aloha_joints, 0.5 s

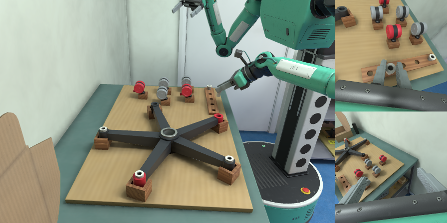R joints 13 29 22 140 -115 91 -9, 487 -301 342, 75 49 -46, 57 -82 6, 110. L joints 37 60 -76 137 10 -47 -127, 444 129 107, 61 -50 -62, -63 -77 1, 21. Torso joints 664. Base. Camera 883 1048 537, -20 -85 -48, -97 23 1
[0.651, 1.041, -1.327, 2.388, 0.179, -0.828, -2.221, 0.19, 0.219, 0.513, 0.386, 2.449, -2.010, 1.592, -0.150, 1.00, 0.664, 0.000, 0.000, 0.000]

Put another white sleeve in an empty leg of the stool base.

[0.676, 1.369, -1.292, 2.379, 0.303, -0.547, -2.224, 0.00, 0.219, 0.513, 0.385, 2.448, -2.011, 1.592, -0.150, 1.00, 0.664, 0.000, 0.000, 0.000]
